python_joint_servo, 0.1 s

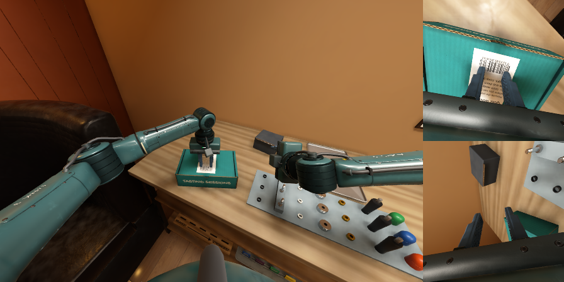R joints 110 56 -125 136 23 -72 14, 483 -217 182, 85 -5 -53, -53 4 -85, 40. L joints 76 10 -76 69 73 -95 54, 533 24 90, 1 -1 -100, 5 100 -1, 30. Torso joints 370. Base. Camera 116 1 513, 81 0 -59, 0 -100 0
right.servo_j([1.915, 0.984, -2.174, 2.382, 0.396, -1.256, 0.237])
right.gripper.move(0.040)
left.servo_j([1.326, 0.179, -1.326, 1.208, 1.275, -1.654, 0.936])
left.gripper.move(0.030)
torso.move(0.370)
base.move(0.000, 0.000, 0.000)

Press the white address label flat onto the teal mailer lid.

right.servo_j([1.914, 0.983, -2.175, 2.380, 0.396, -1.255, 0.238])
left.servo_j([1.312, 0.178, -1.330, 1.200, 1.270, -1.644, 0.932])
